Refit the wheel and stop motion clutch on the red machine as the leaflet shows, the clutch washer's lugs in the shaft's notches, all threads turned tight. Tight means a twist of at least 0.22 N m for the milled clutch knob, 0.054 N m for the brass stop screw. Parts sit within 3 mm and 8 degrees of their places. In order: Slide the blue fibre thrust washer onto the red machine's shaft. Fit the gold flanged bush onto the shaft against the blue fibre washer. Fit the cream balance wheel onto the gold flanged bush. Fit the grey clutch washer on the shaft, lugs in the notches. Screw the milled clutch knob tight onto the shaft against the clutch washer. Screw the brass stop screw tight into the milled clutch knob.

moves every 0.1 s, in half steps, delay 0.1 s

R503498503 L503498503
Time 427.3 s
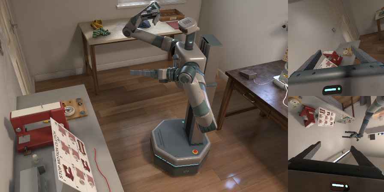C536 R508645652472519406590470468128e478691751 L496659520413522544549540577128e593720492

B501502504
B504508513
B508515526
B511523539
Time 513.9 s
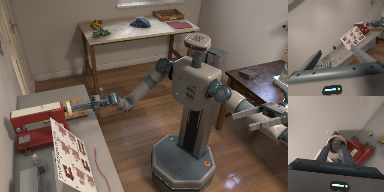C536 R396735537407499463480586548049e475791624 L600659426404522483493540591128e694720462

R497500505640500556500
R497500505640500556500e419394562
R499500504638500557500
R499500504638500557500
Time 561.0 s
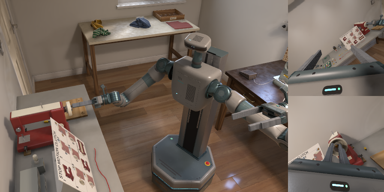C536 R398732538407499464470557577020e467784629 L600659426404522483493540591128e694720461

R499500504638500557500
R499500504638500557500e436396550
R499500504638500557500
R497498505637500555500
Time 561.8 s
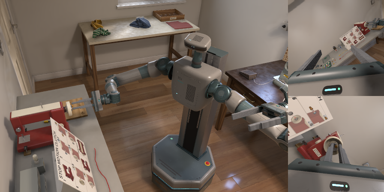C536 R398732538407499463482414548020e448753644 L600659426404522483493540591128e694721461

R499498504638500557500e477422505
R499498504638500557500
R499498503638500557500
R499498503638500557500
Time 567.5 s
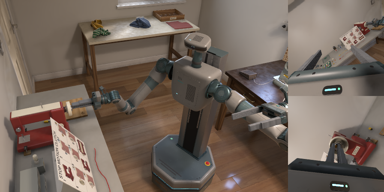C536 R397732538407500463495599514010e481795616 L600659426404522483493540591128e694720461

R502496499360500444500
R503496501362500443500e618506357
R501496502362500443500
R501498504369500445500e607474363
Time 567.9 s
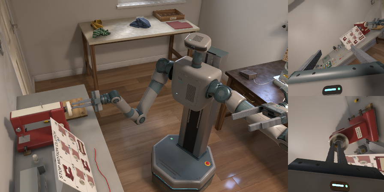C536 R397732538407500463523579442011e499800594 L600659426404522483493540591128e694720461

R501498504403500460500
R501500504444500476500
hold
hold
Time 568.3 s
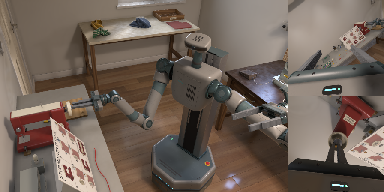C536 R397732538407499463535535413010e512797577 L600659426404522483493540591128e694720461

hold
hold
R501498502500500500513
hold
hold
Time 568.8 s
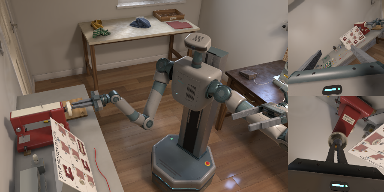C536 R397732538407500463535533412021e513797576 L600659426404522483493540591128e694720461

hold
R503498503
R518498511
R538500519500500500540
R559500527500500500540e540518506
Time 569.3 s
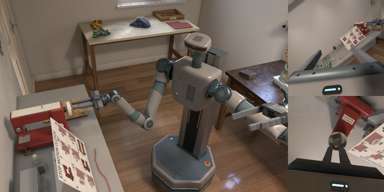C536 R398732538407500463535533412023e514797576 L600659426404522483493540591128e694720461

R571500532500500500540e542526520
R584498538500500500518e540532533
R589498541e532538548
R581498537e527534546
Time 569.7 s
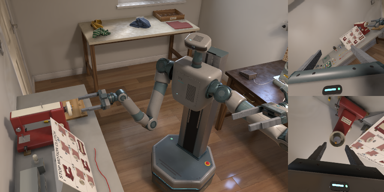C536 R410732543407500463535533412080e520800578 L600659426404522483493540591128e694720461

R564498530e515528541
R542498518e507518527
Re501510516
R508500506
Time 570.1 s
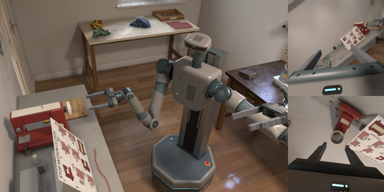C536 R420732547407500463535533412080e523805585 L600659426404522483493540591128e694720461

hold
hold
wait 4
R497500505
hold
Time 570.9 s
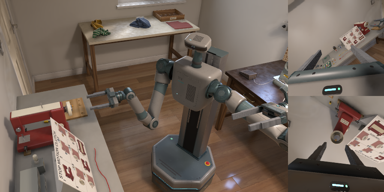C536 R421732547407500463535533412080e523806586 L600659426404522483493540591128e694720461

hold
hold
R501498502
hold
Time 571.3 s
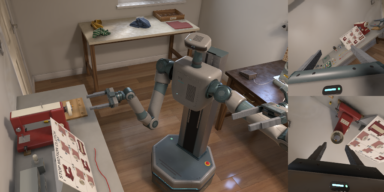C536 R420732547407500463535533412080e523806587 L600659426404522483493540591128e694720461

hold
hold
hold
hold
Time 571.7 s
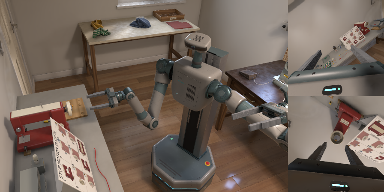C536 R420732547407500463535533412080e523806586 L600659426404522483493540591128e694720461

hold
hold
hold
hold
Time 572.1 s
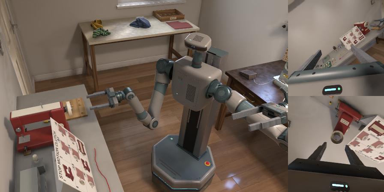C536 R420732547407500463535533412080e523806586 L600659426404522483493540591128e694720461

done
